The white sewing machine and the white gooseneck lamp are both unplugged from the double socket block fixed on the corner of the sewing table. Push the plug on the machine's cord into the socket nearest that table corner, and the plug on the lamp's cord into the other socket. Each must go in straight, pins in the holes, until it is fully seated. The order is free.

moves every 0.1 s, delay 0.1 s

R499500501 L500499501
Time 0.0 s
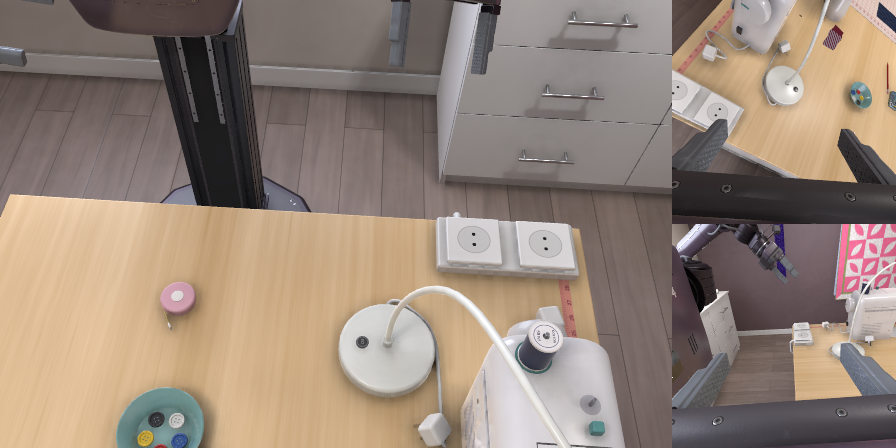C555 R410637423599515496496498400110e319679476 L534643410491576435409467474110e549623521

R500497501 L499497501
R500490502e500491500 L499491501e500491500
R499483502e500482501 L500483501e500482500
R499477502e500478499 L500476502e500478499
R500475501e499478496 L499474502e501478498
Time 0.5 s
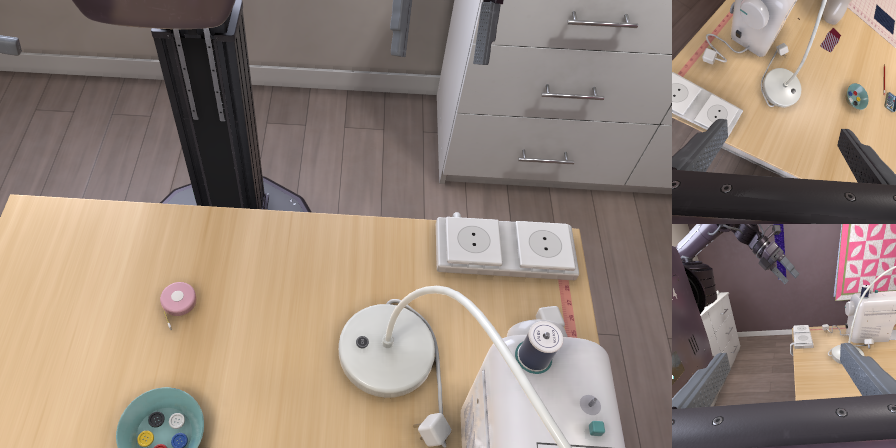C555 R410632423599515496496498400110e319675476 L534637410491576435409467474110e549619521

R500476501e499479497 L499476501e501479498
R499480501e500480500 L500480501e500481499
R499480501e500480501 L500480501e500480500
R500481501e500481502 L500481502e500480501
R500487502e501483505 L499486502e499483502
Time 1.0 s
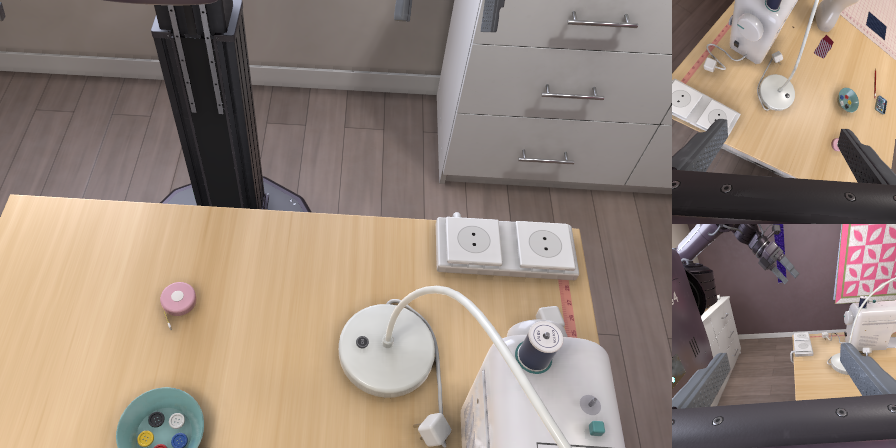C555 R410619423599515496496498400110e319662475 L534624410491576435409467474110e549605521

R500495502e501491504
hold
R499499501
hold
L500499501
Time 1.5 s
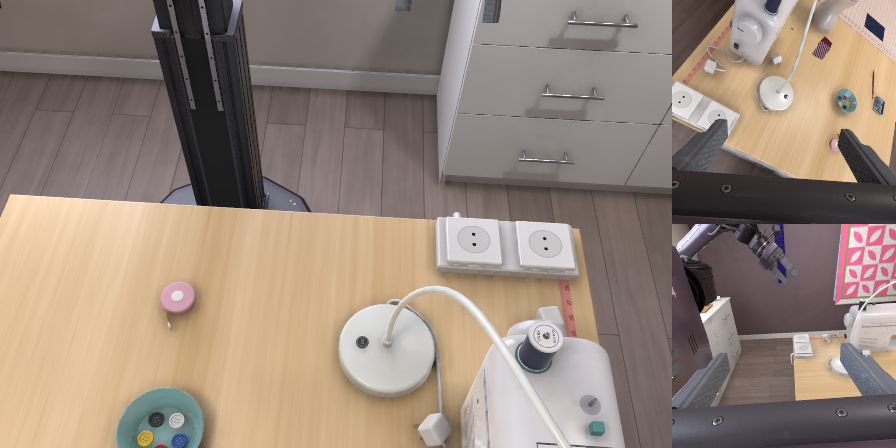C555 R410617423599515496496498400110e319659476 L534623410491576435409467474110e549603521

L501502500500500500460
L507512495499501498460
L514523489498501496460
L519532484498501495500
L522537481498501494500
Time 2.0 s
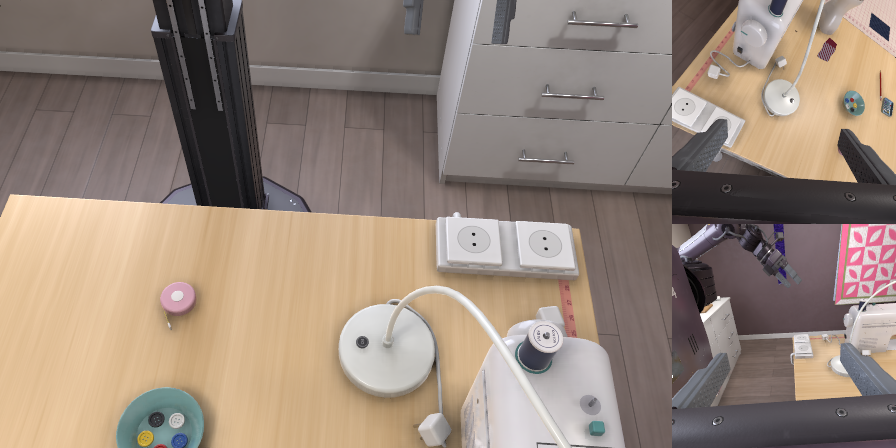C555 R410617423599515496496498400110e319659476 L538630406493575434408470476106e549604521

L524540480497501494460
L525541480497502494460
L524541481497502494500
L524541481497501493500e509504486
L524541480497501493500
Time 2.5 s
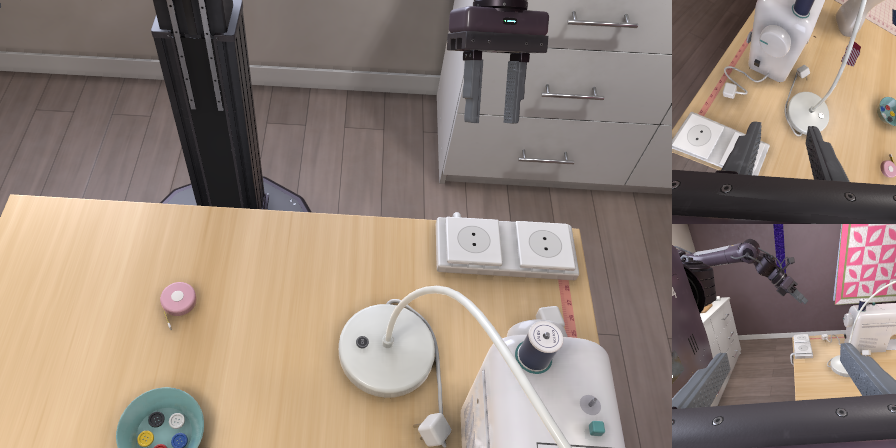C555 R410617423599515496496498400110e319659476 L551653394499572431404479480044e552603518

L524541479497502494500
L524541480497502494500
L523541480497501494500
L523541480498501494500
L523540479498502494500e512509470
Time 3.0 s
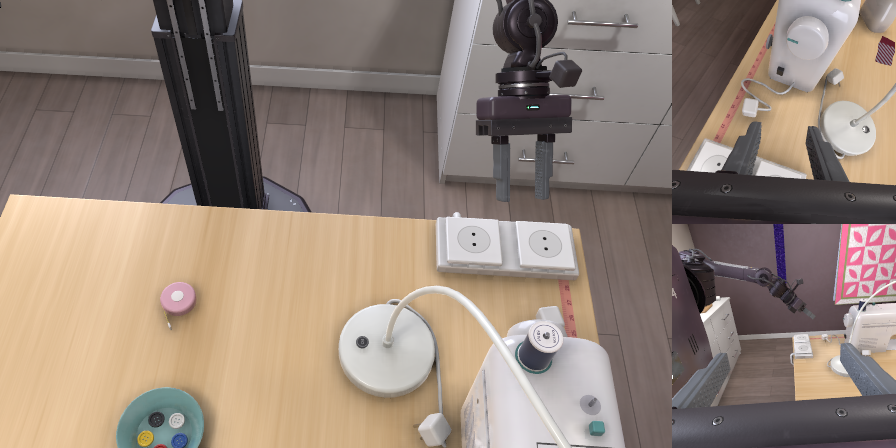C555 R410617423599515496496498400110e319659476 L565676382504569428402489483044e558605506

L522541479497502494500
L520540479497501494500
L518539480498501495500
L515536482498501496500
L510530485498501497500
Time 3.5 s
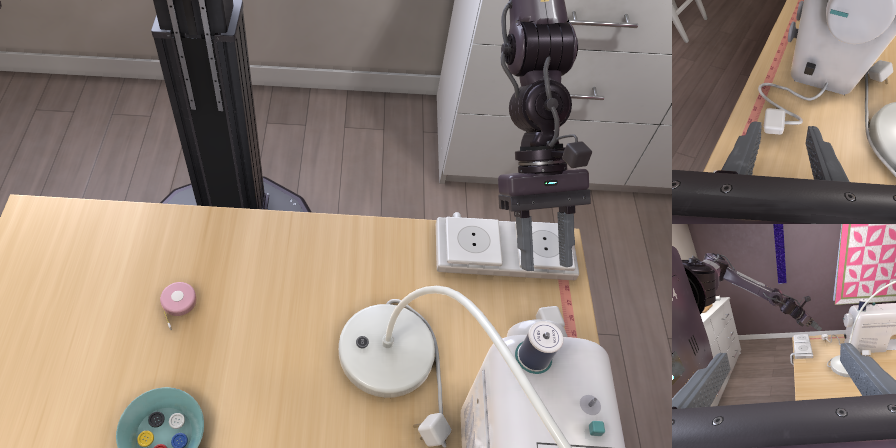C555 R410617423599515496496498400110e319660476 L576699370509566425401498487044e563610487

L506521489498501497500
L502510496499500498500
L500501500
hold
hold
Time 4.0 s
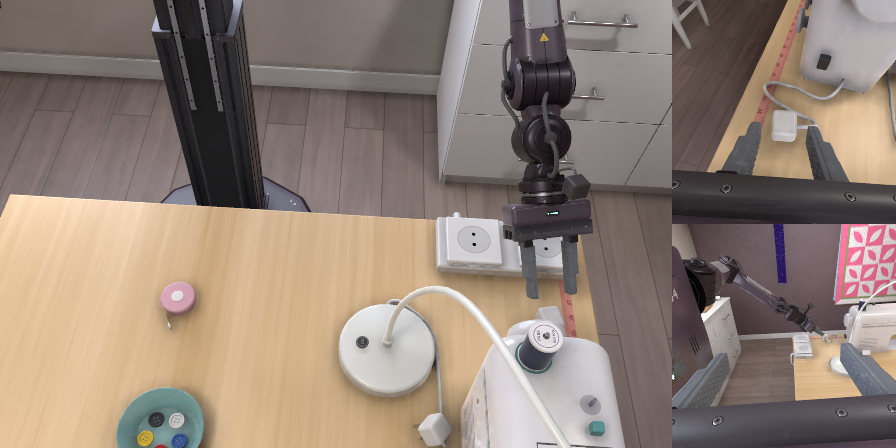C555 R410617423599515496496498400110e319660476 L579707366510564424401501487044e564613477

hold
hold
hold
L498498501
hold
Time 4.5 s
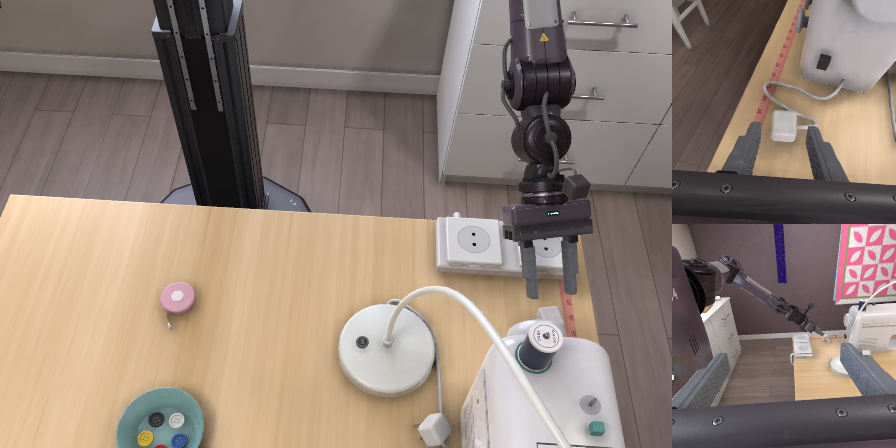C555 R410617423599515496496498400110e319660476 L579707366510564424401501487044e564613477

hold
L499500501
L500506498503500501500
L501512495505500502500
L501512492
L500511493
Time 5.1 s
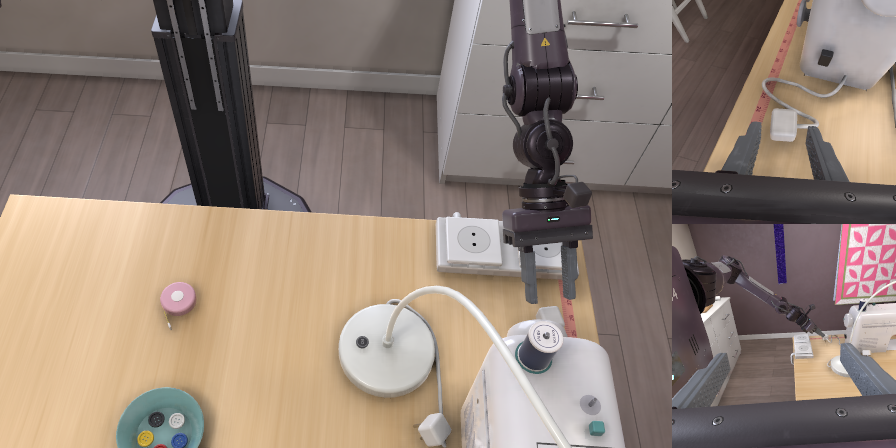C555 R410617423599515496496498400110e319660476 L579711364509567427401500487044e564614472

L499509494
L499506496
L500502498
hold
hold
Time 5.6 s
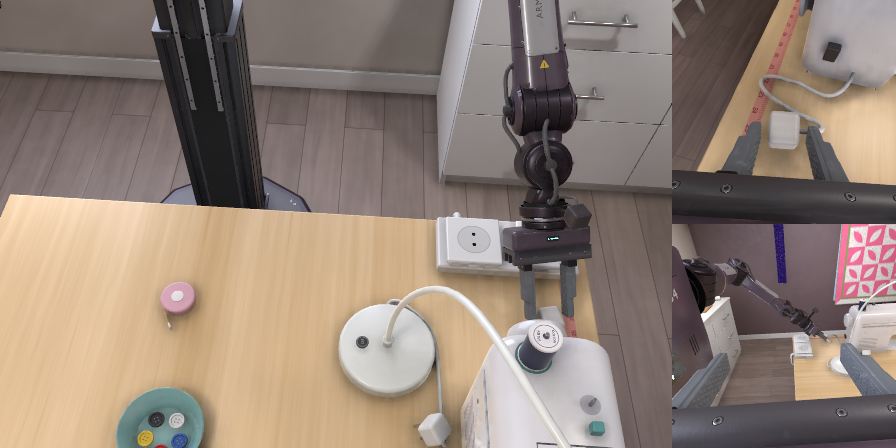C555 R410617423599515496496498400110e319660476 L579715361509567427401499487044e563616467

L499498501501500500460
L499498501501500500460
L499498501500500500460
hold
hold
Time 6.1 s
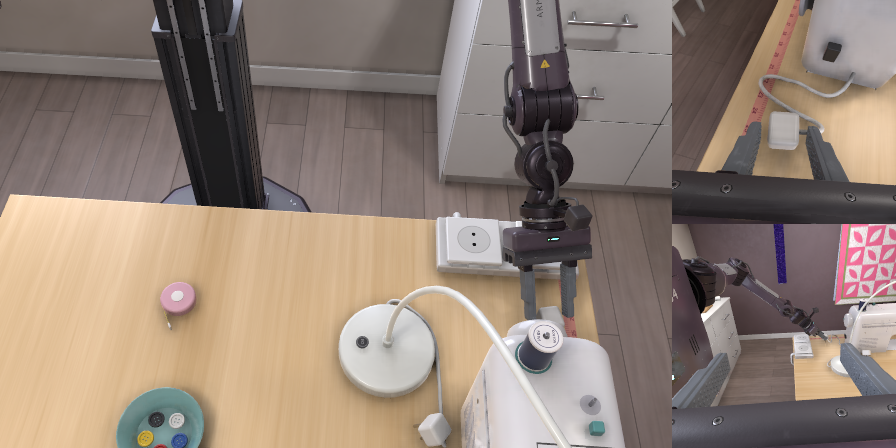C555 R410617423599515496496498400110e319660476 L579715361509568427401499487043e563616468

L500499501500500500464
hold
hold
L499499501
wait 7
L499499502
hold
hold
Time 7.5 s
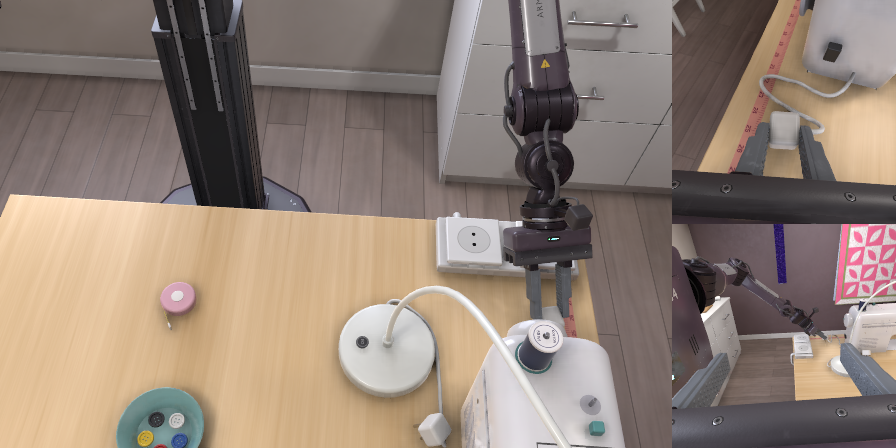C555 R410617423599515496496498400110e319660476 L579715362509568427401499487029e563616468

hold
L500487503500496500500
L501475505500492500500
L501473507500488499500
L502479510500485499500
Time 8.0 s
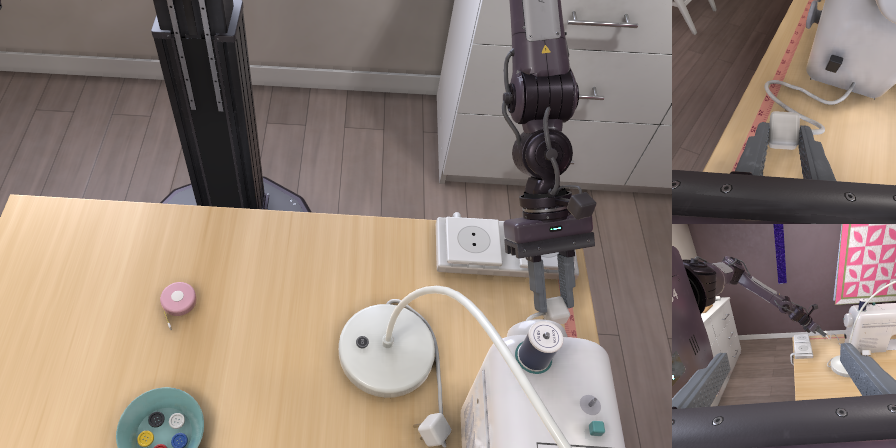C555 R410617423599515496496498400110e319660476 L580708363515568428402499479029e564614472

L503485511499483500500
L504489512499482500500
L504492513500481500500
L504494514501481500500
L504495515500482500500
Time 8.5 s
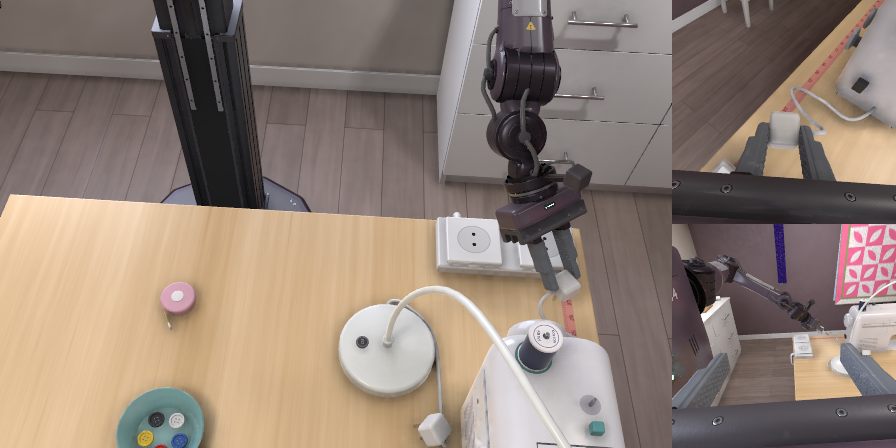C555 R410617423599515496496498400110e319660476 L582702369538568437415499448029e564612477

L503496516500482500500
L503496517500482500500
L503496516500481500500
L503497516501481499500
L503498517501482499500
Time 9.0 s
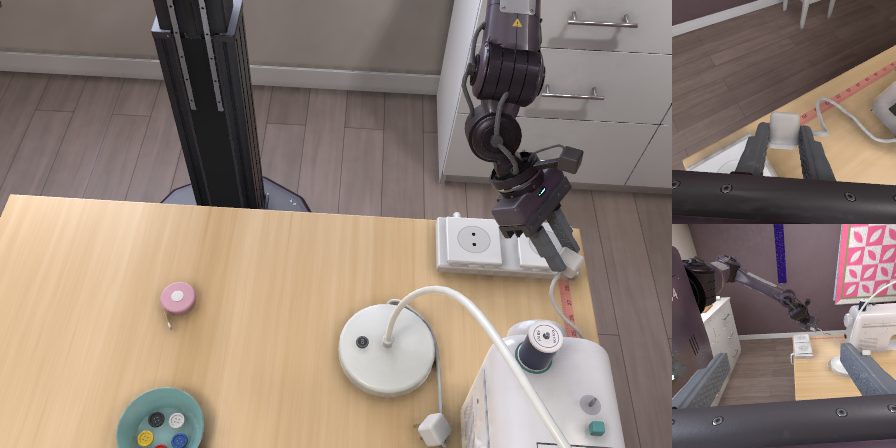C555 R410617423599515496496498400110e319660476 L584700378557568454438499422029e564613475

L503499518500482500500
L503499518500481500500
L503499518500481500500
L502500518500481500500e496502472
L501501518501482500500
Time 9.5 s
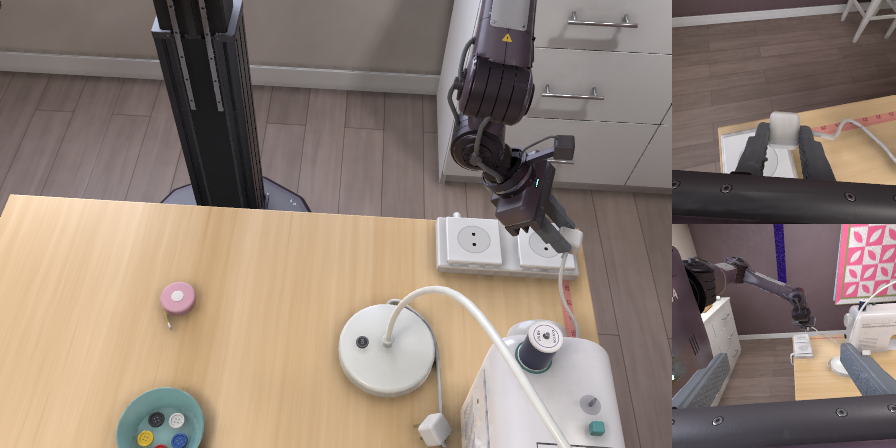C555 R410617423599515496496498400110e319660476 L586701387569569476468500405029e563614467

L502501516501484500500
L501505515501486500500
L500505511500489499500
L500503506
L500500503500498500500
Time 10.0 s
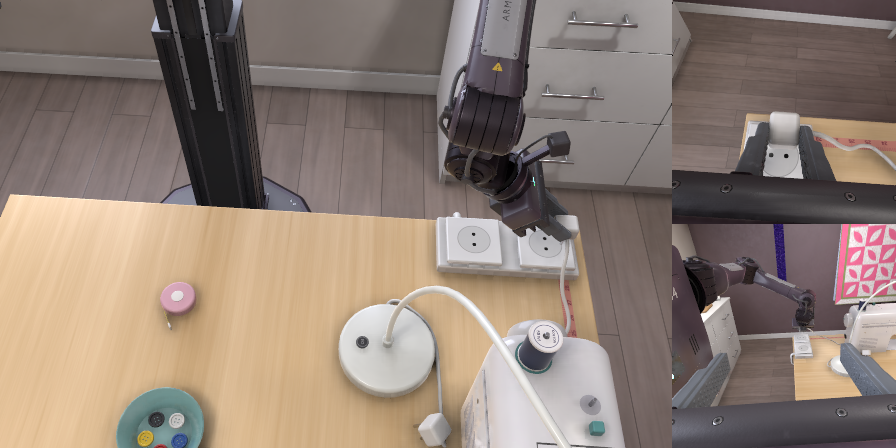C555 R410617423599515496496498400110e319660476 L587703393573569495493500400029e560616455

L499499502
hold
L498499501
L493502502
L489505502500500501500
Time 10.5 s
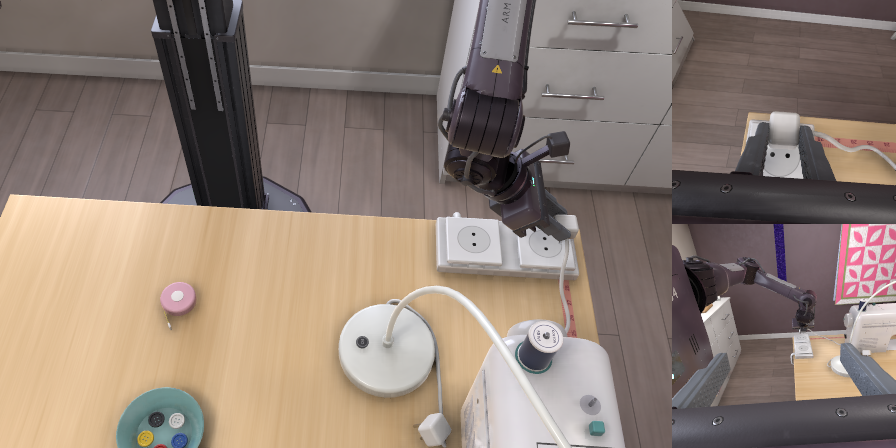C555 R410617423599515496496498400110e319660476 L587703393572569495493500400029e560616455

L490506502
L493505502
L496505502
L499504502
L500504501
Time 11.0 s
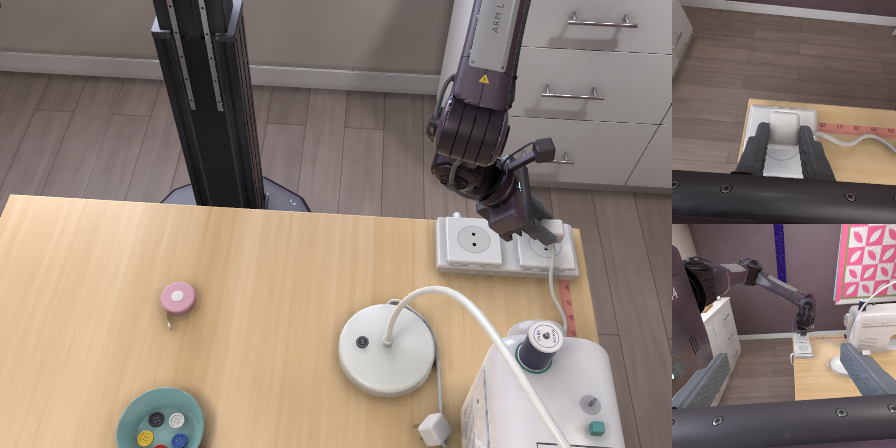C555 R410617423599515496496498400110e319659476 L583707394572570495493500400029e560617453

L500505501
L499506501
L500505501
L500505501
L500504501500500501500
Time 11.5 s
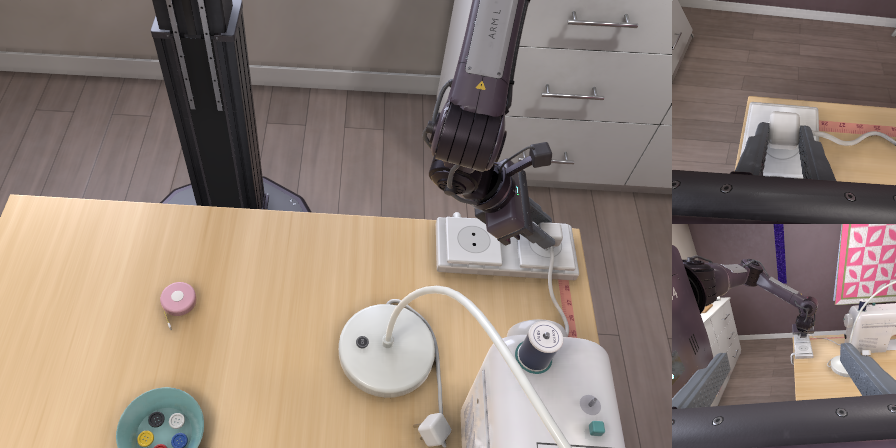C555 R410617423599515496496498400110e319659476 L583709394572569495493500400029e559617452

hold
hold
L500509501500500502500
L500514501500500503500
L500516501500500504500
L500519501
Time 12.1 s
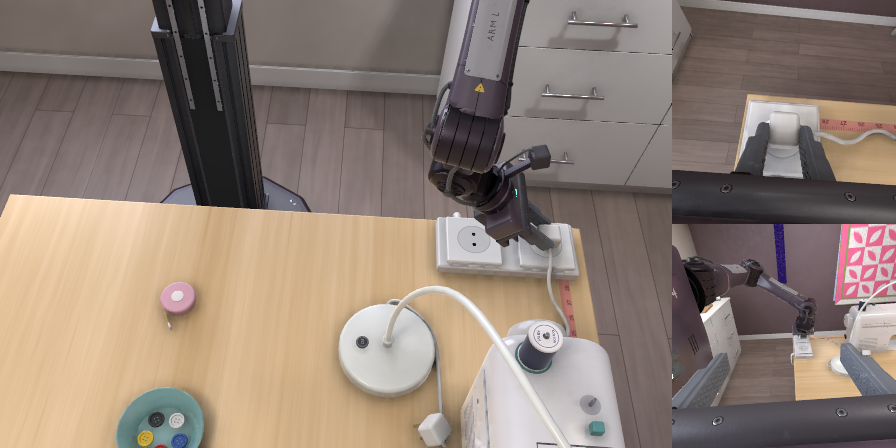C555 R409617424599515496496498400110e319659476 L583710394572569495492500400029e559618452

L500524501500500505500
L500528502500500506500
L504504498500500501500
hold
R503499498 L504503497
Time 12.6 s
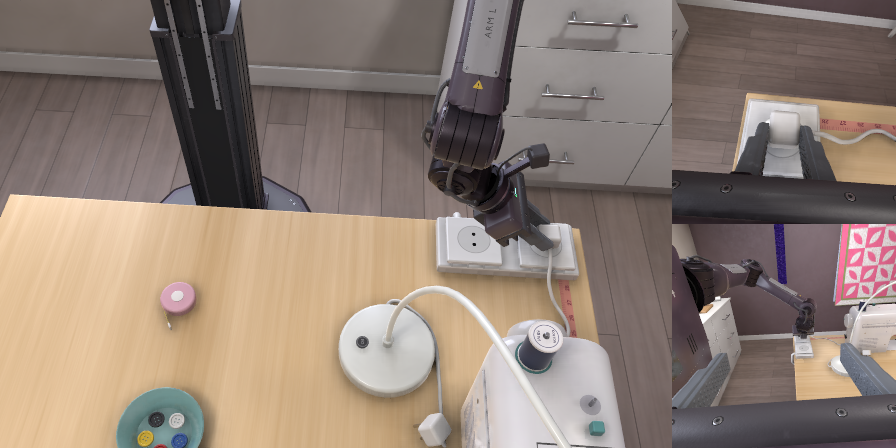C555 R410618423599515496496498400110e319659476 L583711394572570495493500400029e559618452

hold
hold
L504509497
L505514497498501501500
L505517497
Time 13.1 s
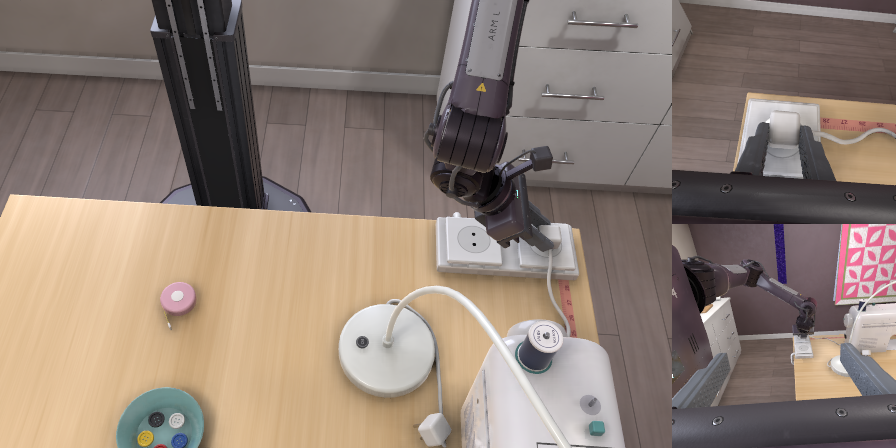C555 R409617424599515496496498400110e319659477 L583711394572569495493500400029e559618451

L505519497499500501500
L505521497501500502500
L506521497501501505500
L506521497500501506500
L505519497498500505500
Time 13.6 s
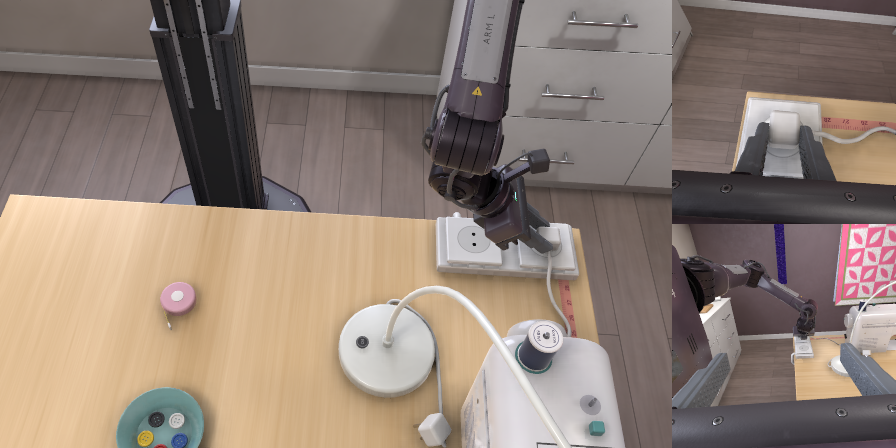C555 R408617424599515496496498400110e319659476 L583713394572570495493500400029e558619451

L505519497
L505520497498501502500
L505521497499501501500
L504521497500501501500
L505522497502501503500
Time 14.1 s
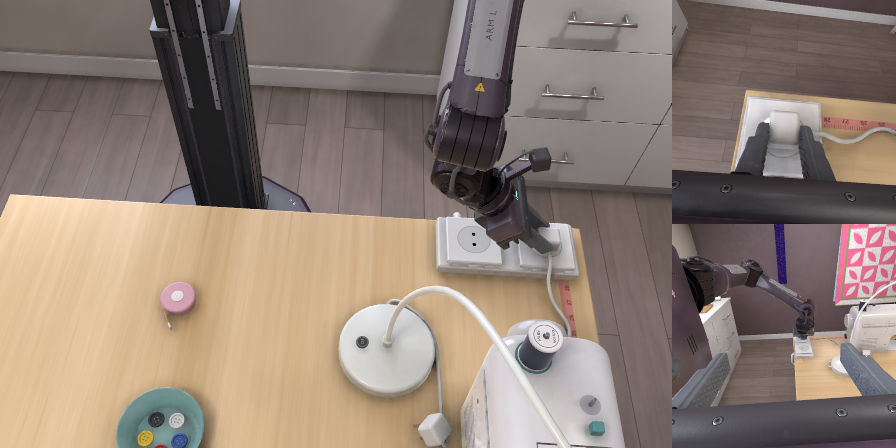C555 R408617425599515496496498400110e319659476 L583713394572570494493498400029e559619451

L505522497503501505500
L504504497500500500500
hold
hold
L504504497
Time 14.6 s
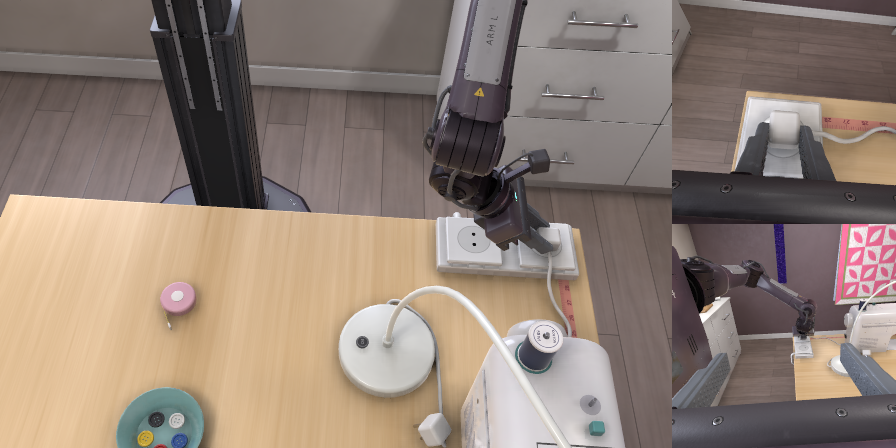C555 R410617423599515496496498400110e319659476 L583713394572569495493500400029e559619451

L504504497
hold
L503503497
L503502497
L503501497
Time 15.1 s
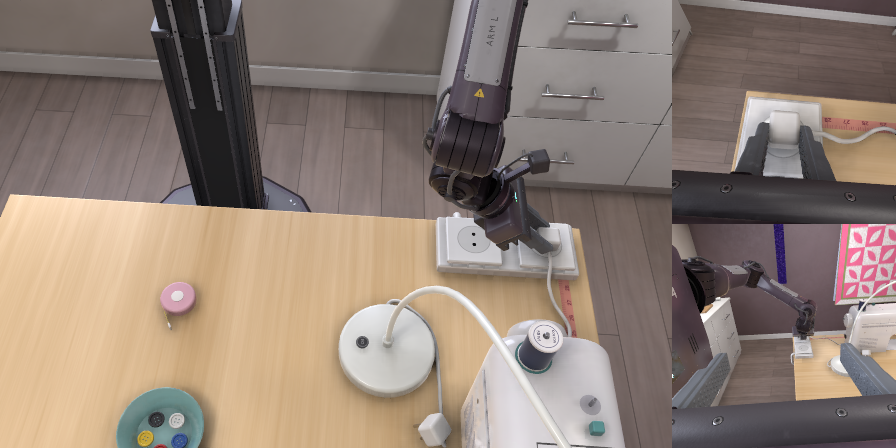C555 R409617423599515496496498400110e319659476 L583713394572569495493500400029e559619451

hold
hold
L503503497
L504505497499500500515
hold
hold
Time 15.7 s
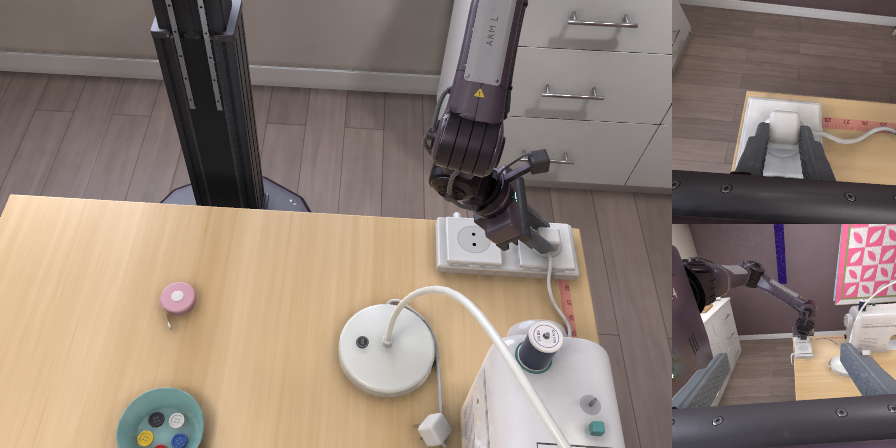C555 R409617424599515496496498400110e319659476 L583713394572569495493500400029e559619451

hold
hold
hold
hold
L503504493
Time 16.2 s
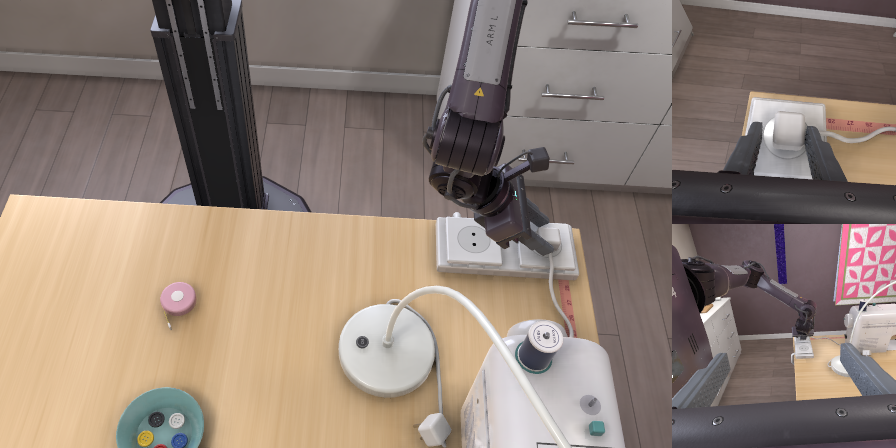C555 R409617424599515496496498400110e319659476 L584713395572569495494500400042e559619451

hold
L503504493499501501500
hold
L501502493
L495493492498502502500
L488484490496504504500
L481480491494507506500
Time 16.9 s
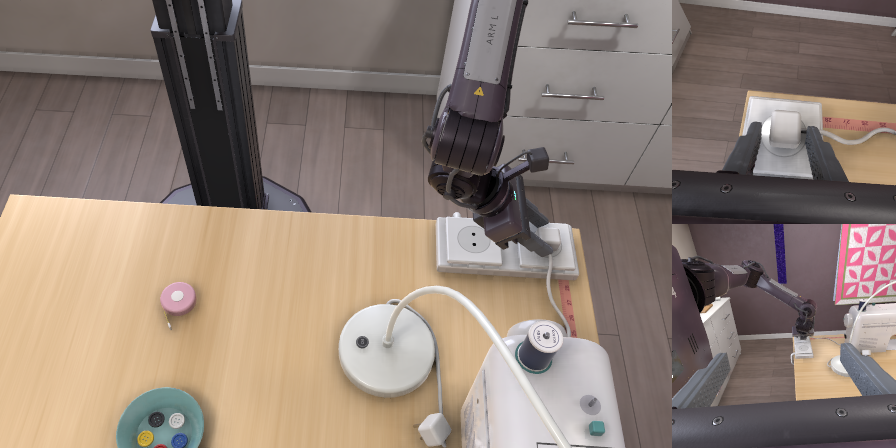C555 R410618423599515496496498400110e319659476 L582711392571570493492498400044e560618453

L473479487490509508508
L469482479487510510500
R497501501 L473490480489510510500
L476495478489511509500
R500500500 L477497476489511509500
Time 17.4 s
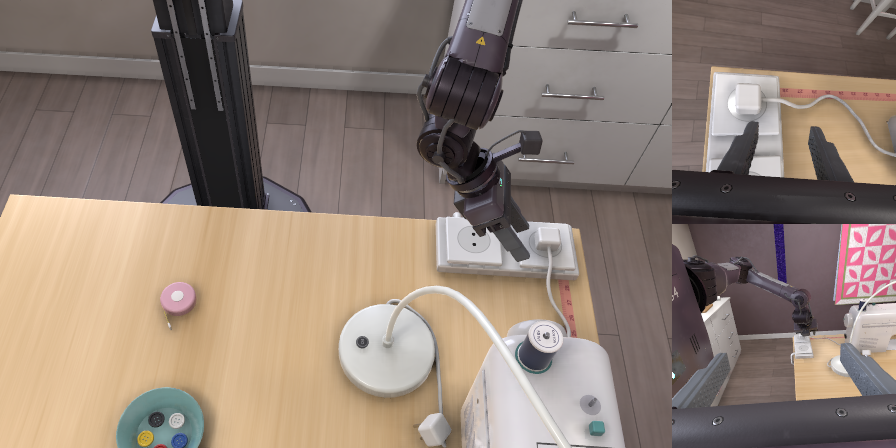C555 R410618423599515496496498400110e319660477 L570704385558577472479480404052e563615464

L478498475489510510500
L479498474488510510500
L478499473488510509500
L478500472488510509500
L479500471488510509500
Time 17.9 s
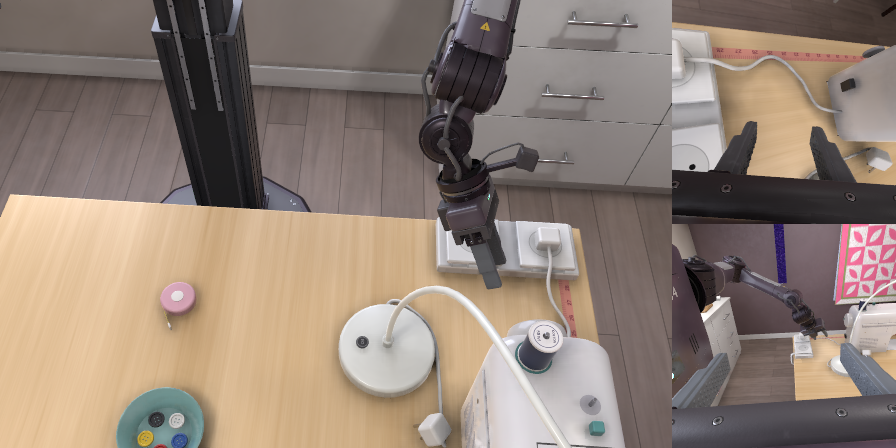C555 R410618423599515496496498400110e319659477 L558703371536576446467457416052e563614470

L480500470488510509500
L480501469488510509500
L480501468488509509500
L481502468487509509500
L482502468487509508500
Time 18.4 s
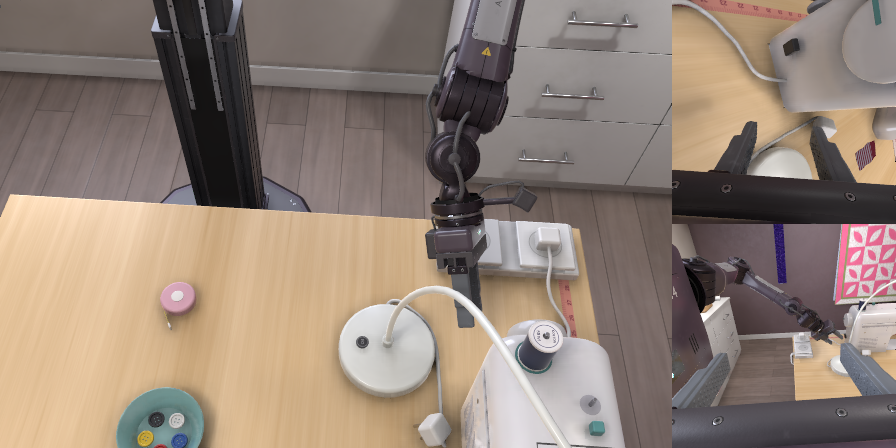C555 R410618423599515496496498400110e319659477 L547703353512566426463434435052e563615465

L485503470487508507500e493510472
L487503472488506506500
L491502477490505505500
L494504486492504504500
L497501493
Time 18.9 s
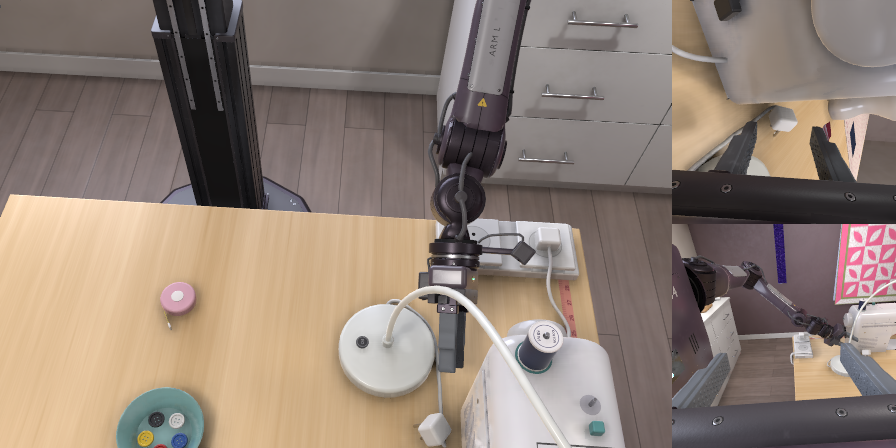C555 R410618423599515496496498400110e319659477 L539705336493547412466416458052e558622451

hold
hold
hold
L497503492502500497500
L495508483503501494500
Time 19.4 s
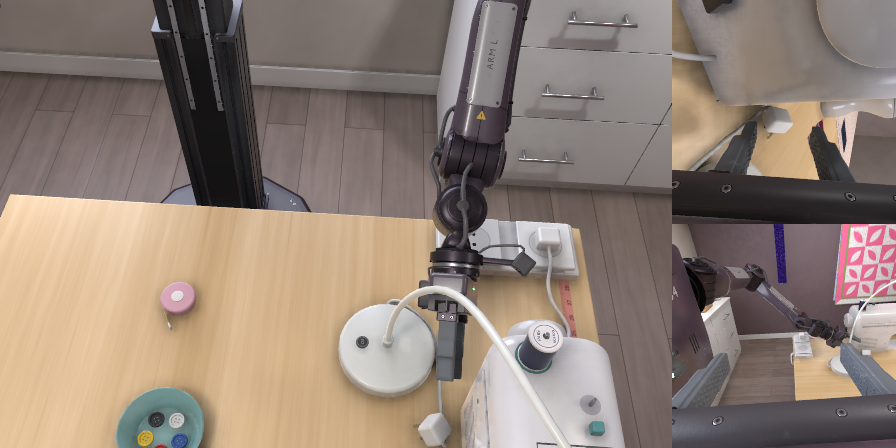C555 R410618423599515496496498400110e319659477 L539706335491545411466415460052e558622451

L494509481504501492500
L496508484505501491500
L497506488504500491500
L497506491504500492500
L498506494504500492500
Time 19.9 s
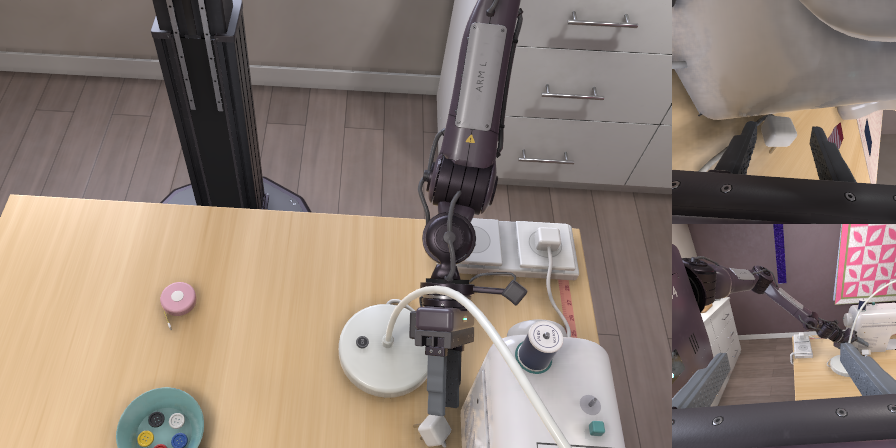C555 R410618423599515496496498400110e319659477 L537711326497552415454424455052e553625442

L499505495504500491500
L498506496505500491500
L499505497505500491500
L499505498504500492500
L500504499503500493500
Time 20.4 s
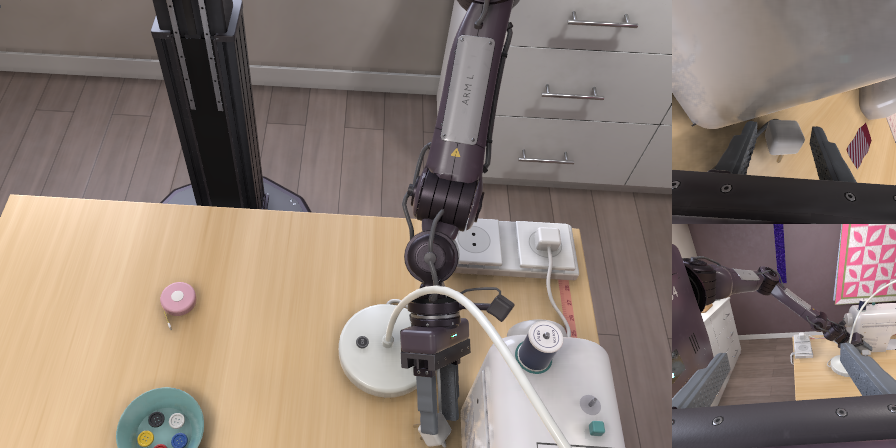C555 R410618423599515496496498400110e319660477 L536714322506559419442436449052e550625436

L500503500503501495500
L501501501502500497500
L500500501501500498500
hold
hold
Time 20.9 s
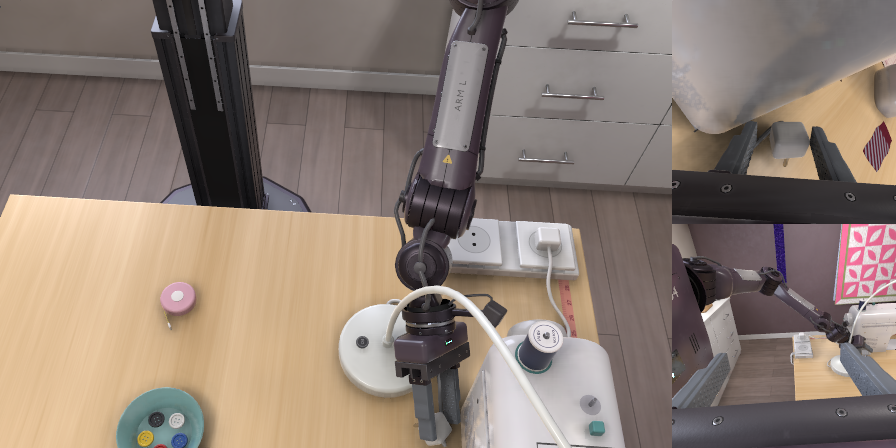C555 R410618423599515496496498400110e319660477 L537716322511562422437444447052e548625433

L499499501500500500460
L499499501500500500460
L499499501500500500460
hold
hold
L500499502500500500460
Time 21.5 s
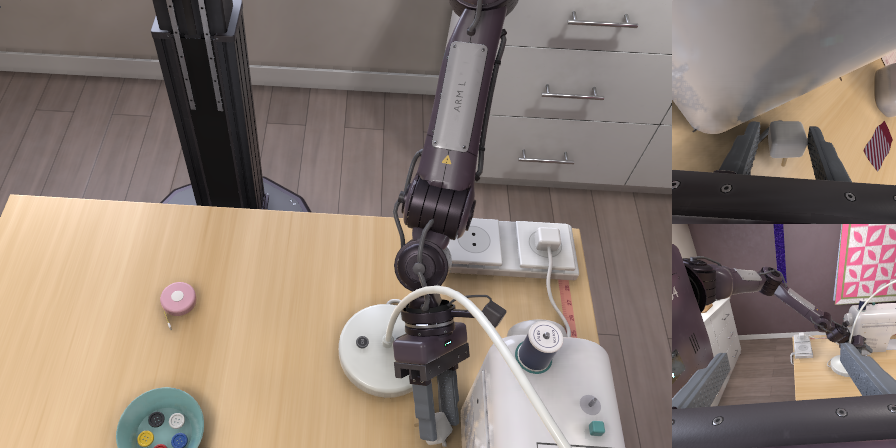C555 R410618423599515496496498400110e319660477 L536716321511562422437444447040e548625433

hold
L500499501
hold
hold
L500498503499502502500
L500495505497504503500
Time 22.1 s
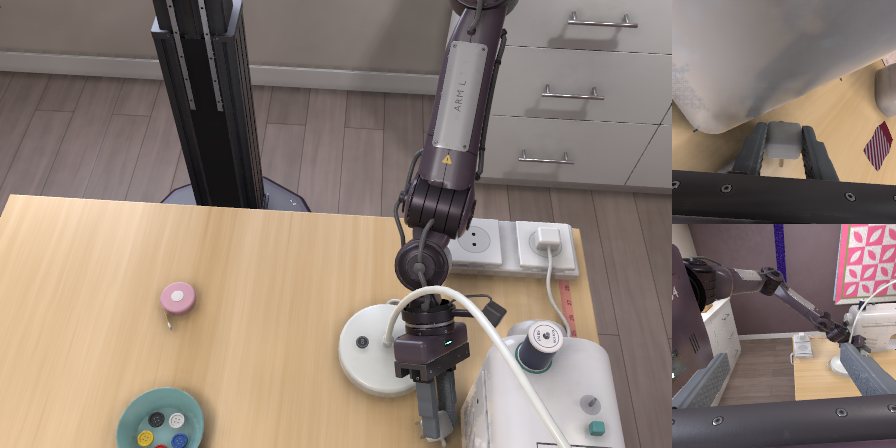C555 R410618423599515496496498400110e319660477 L536716322510562422437444447033e548625433

R500499502 L500492508496505504500
L500490511496507505500
L500489514495509504500
L500487517495510502500
L501486522494512498500
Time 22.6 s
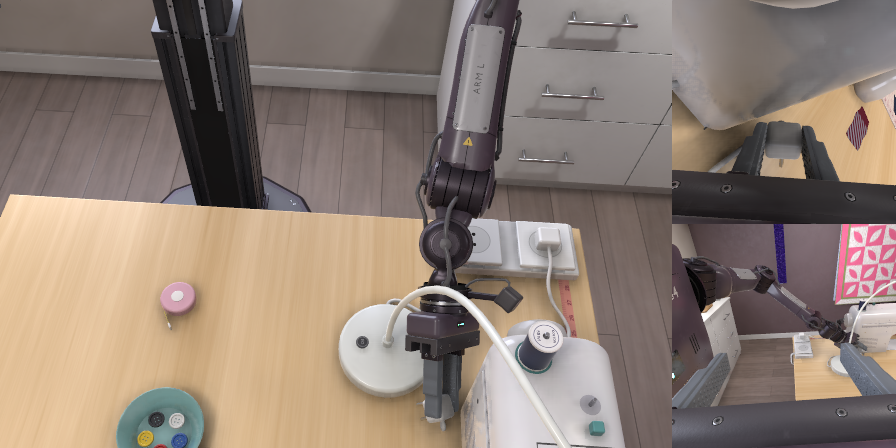C555 R410618423599515496496498400110e319660477 L537712327496556417435436460033e553624440

L502485527493513494500
L503487532493512490500
L504488534493511487500
L506490536494510486500
L507492536494508485500
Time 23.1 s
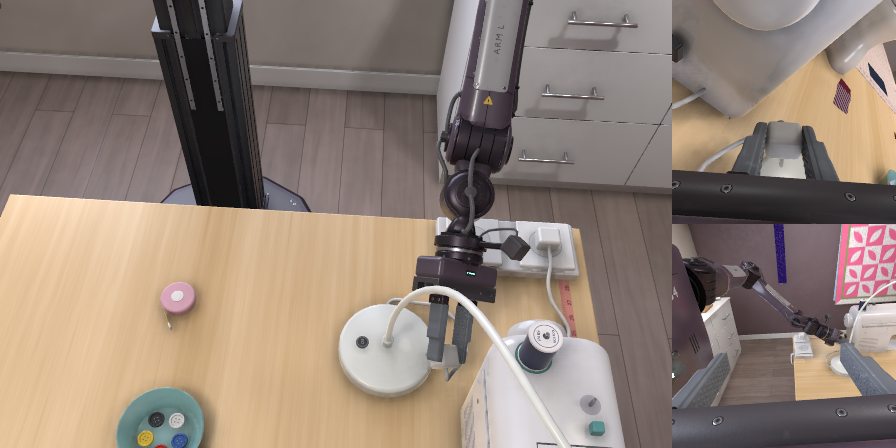C555 R410617423599515496496498400110e319659477 L539705343485548413418445483033e560620455

L508493536494507484500
L509495537494506483500
L511496540494506483500
L513497542494506483500
L515498545494505483500
